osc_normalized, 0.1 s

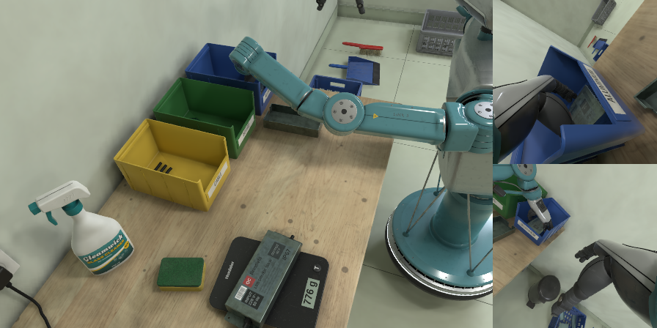R 522 -44 1120, 0 0 -100, 100 0 0, 96, tips 15 -12 123, 21 106 124, 4 106 125. L 747 153 943, 32 5 -95, -14 99 0, 77, tips 15 0 124, 20 -93 128, 4 -92 125. Camera 303 1004 1697, 33 -57 -76, -92 -39 -10

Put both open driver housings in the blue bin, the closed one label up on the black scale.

[0.000, 0.000, 0.000, 0.000, 0.000, 0.000, -1.00, 0.000, 0.000, 0.000, 0.000, 0.000, 0.000, 0.000, 0.000, 0.000, -0.031, 0.001, 0.136, 0.002, -0.034, 0.000, -0.83, 0.003, -0.011, 0.001, 0.003, -0.009, -0.004, 0.000, 0.000, 0.000]
